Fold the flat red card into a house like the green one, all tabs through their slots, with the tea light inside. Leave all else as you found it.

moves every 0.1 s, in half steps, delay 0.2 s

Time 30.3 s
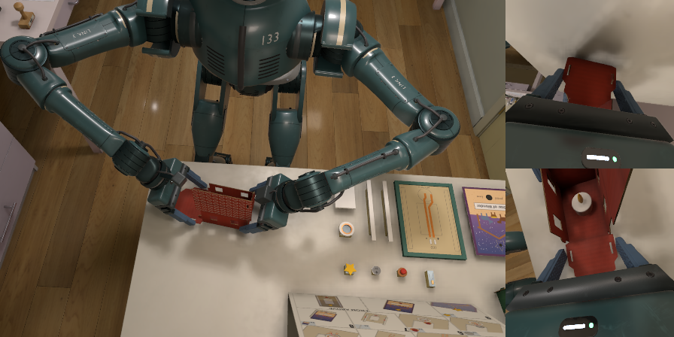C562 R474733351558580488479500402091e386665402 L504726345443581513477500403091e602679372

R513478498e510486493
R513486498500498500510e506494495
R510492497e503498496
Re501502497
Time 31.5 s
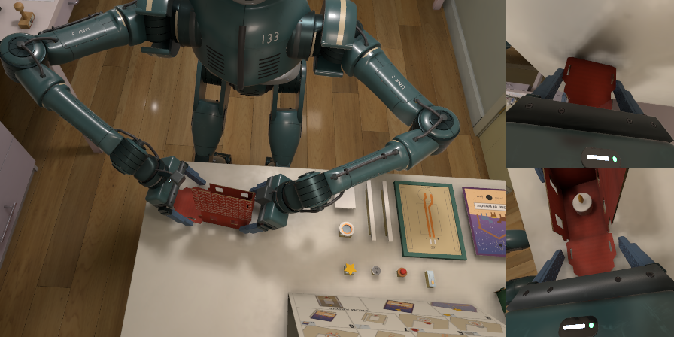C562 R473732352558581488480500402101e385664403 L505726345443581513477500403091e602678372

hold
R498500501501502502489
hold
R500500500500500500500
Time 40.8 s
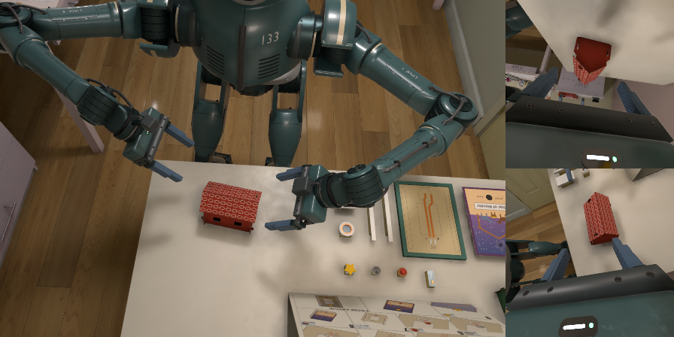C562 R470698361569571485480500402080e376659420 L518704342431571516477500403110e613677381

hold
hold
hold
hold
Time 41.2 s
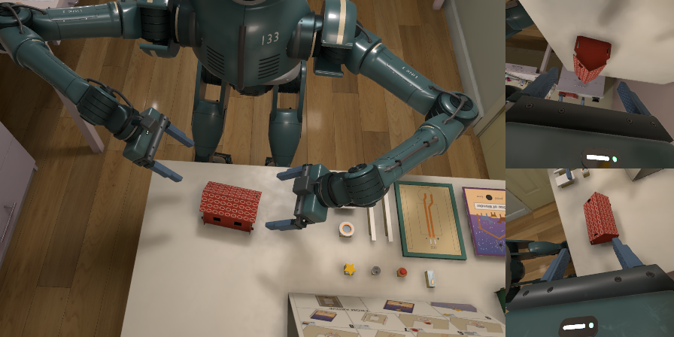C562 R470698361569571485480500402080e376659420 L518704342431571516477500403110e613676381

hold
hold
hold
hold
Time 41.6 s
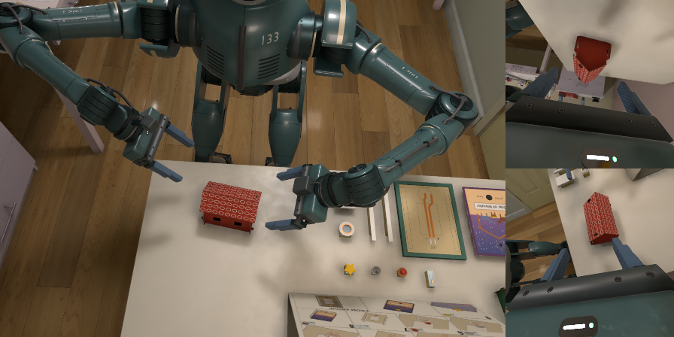C562 R470698361569571485480500402080e376659420 L518704342431571516477500403110e613676381

hold
hold
hold
hold
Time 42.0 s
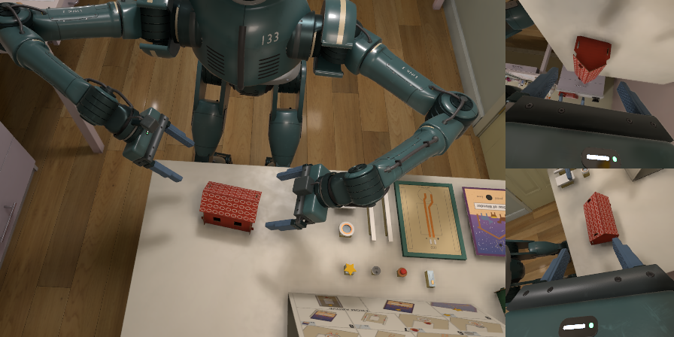C562 R470698361569571485480500402080e376659420 L518704342431571516477500403110e613676381

done
